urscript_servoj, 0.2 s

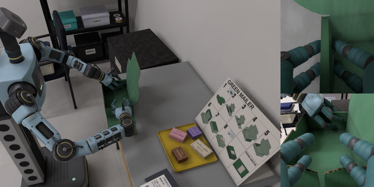R joints 39 44 -44 78 136 -69 1, 511 -109 874, -1 98 -17, 100 1 0, 33, tips 19 -25 131, 19 25 131, -19 26 132, -19 -32 132. L joints 37 33 -59 116 4 -84 145, 543 116 821, 76 6 -65, -4 -99 -15, 8, tips 18 14 129, 19 -11 128, -19 -12 129, -19 15 127. Torso joints 605. Base. Camera 406 -1099 1815, 16 73 -66, 97 -23 -2
servoj([0.6804, 0.7643, -0.7723, 1.3686, 2.3677, -1.2118, 0.0235]) # right
rq_move(179) # right
set_thumb([0.019, -0.025, 0.131]) # right
set_index([0.019, 0.025, 0.131]) # right
set_middle([-0.019, 0.026, 0.132]) # right
set_ring([-0.019, -0.032, 0.132]) # right
servoj([0.6468, 0.5807, -1.0213, 2.0250, 0.0649, -1.4691, 2.5366]) # left
rq_move(236) # left
set_thumb([0.018, 0.014, 0.129]) # left
set_index([0.019, -0.011, 0.128]) # left
set_middle([-0.019, -0.012, 0.129]) # left
set_ring([-0.019, 0.015, 0.127]) # left
set_torso([0.605])
set_base([0.000, 0.000, 0.0000])

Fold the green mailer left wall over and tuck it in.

servoj([0.6796, 0.7622, -0.7732, 1.3644, 2.3671, -1.2128, 0.0213]) # right
rq_move(178) # right
set_middle([-0.019, 0.028, 0.132]) # right
set_ring([-0.019, -0.029, 0.132]) # right
servoj([0.6374, 0.5865, -1.0277, 2.0262, 0.0391, -1.4510, 2.5499]) # left
rq_move(255) # left
set_index([0.019, -0.005, 0.126]) # left
set_middle([-0.019, -0.011, 0.128]) # left
set_ring([-0.019, 0.004, 0.122]) # left
